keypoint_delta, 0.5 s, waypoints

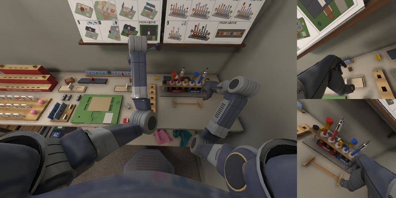R 328 481 349, -1 100 0, 3 0 100, 19, tips 16 23 124, 15 70 125, 6 43 74, -10 40 66, -22 39 60. L -59 408 496, 2 100 0, 31 0 -95, 39, tips 15 -9 125, 15 -84 125, 6 -43 74, -10 -41 66, -21 -39 60. Base. Camera 613, 0 83 56, 100 0 0

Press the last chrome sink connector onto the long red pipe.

R500500500500500505499500496t500499500i500500500m499500500r500500500l500500500 L444521517497499494494499502t500500500i500500501m500500500l500500499 B500500500
